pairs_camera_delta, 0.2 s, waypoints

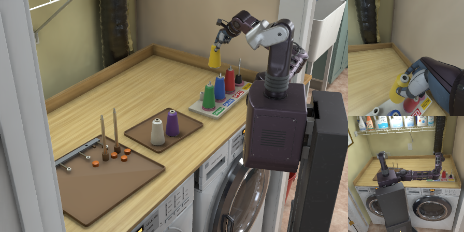R 179 -294 2040, -42 77 47, -1 -53 85, 20, tips 13 16 104, 14 60 105, 5 38 53, -9 35 47, -18 35 43. Base. Camera 1054, 0 -85 -52

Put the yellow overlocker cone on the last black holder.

position x=+82 y=-44 z=+53 rotation rx=+0.4 ry=+12.2 rz=+6.9 grip=-15 thumb thumb_x=+2 thumb_y=+16 thumb_z=-3 index index_x=+1 index_y=-15 index_z=-4 middle middle_x=+0 middle_y=+0 middle_z=+0 ring ring_x=+0 ring_y=+0 ring_z=+0 little little_x=+1 little_y=-1 little_z=+1 | base forward=+0 left=+0 turn_left=+0.0
